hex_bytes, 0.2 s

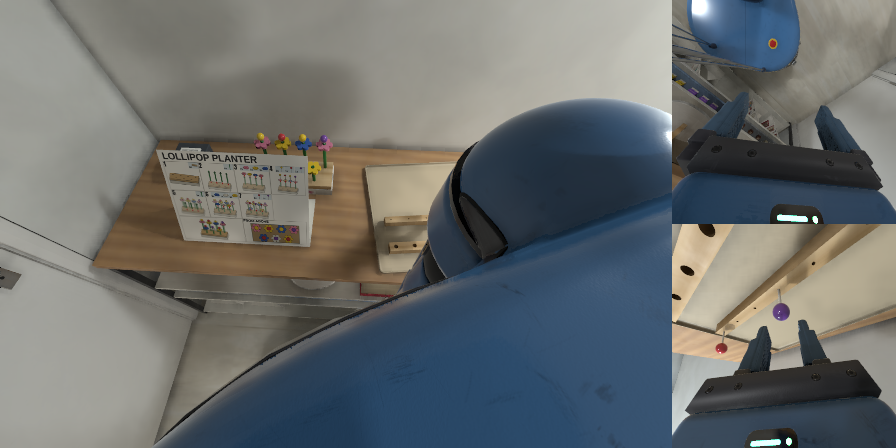R 367 683 467, 25 84 48, -89 0 46, 40. L -237 750 -103, 0 100 0, -82 0 -58, 94. Base. Camera 794, 0 87 50, 100 0 0

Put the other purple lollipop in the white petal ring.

88080E8AF80080080093B800800800800800800000800800800
